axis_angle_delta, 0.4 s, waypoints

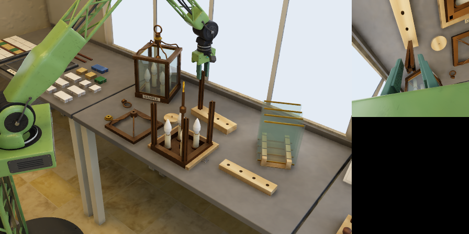R 887 204 207, 0 0 -100, -91 -40 0, 36. Base. Camera 258 -1290 1029, 27 80 -54, 95 -31 2

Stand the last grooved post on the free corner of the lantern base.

position: 0.0 0.0 0.1; rotation: -0.60 -0.35 0.72 0.7; gripper: 1.3
base: 0.0 0.0 0.0
